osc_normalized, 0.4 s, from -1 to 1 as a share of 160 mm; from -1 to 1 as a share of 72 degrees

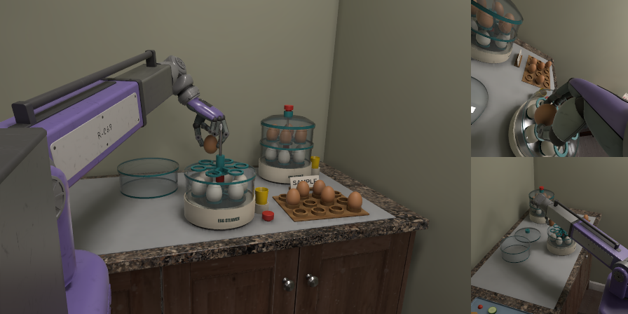R 588 -400 198, 0 -1 -100, -45 -89 1, 36, tips 15 18 122, 24 69 123, 6 69 123, -8 29 65, -17 31 57. Base. Camera -388 -168 440, 92 -29 -27, -29 -96 3

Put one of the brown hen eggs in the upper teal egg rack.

[-0.109, 0.089, -0.050, 0.002, 0.004, 0.017, 0.55, 0.000, 0.000, 0.000, 0.000, 0.000, 0.000, 0.000, 0.000, 0.000, 0.000, 0.000, 0.000, 0.000, 0.000, 0.000, 0.000, 0.000, 0.000]
